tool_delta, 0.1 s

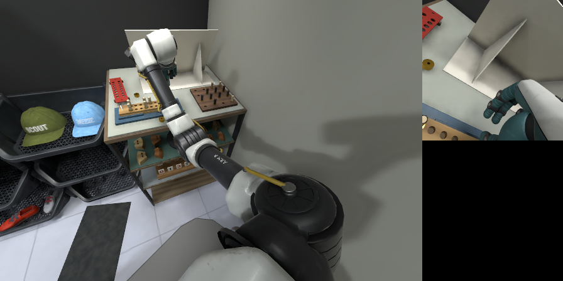R -169 345 602, 2 100 6, -27 -5 96, 17, tips 15 31 124, 24 63 125, 6 63 125, -10 40 66, -22 40 59. Base. Head -46 45. Camera 456, 7 76 64, 100 -9 0

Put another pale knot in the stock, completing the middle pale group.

R448521505500500510501t500500499i500500500m500500500r500500500l501499501 B500500500
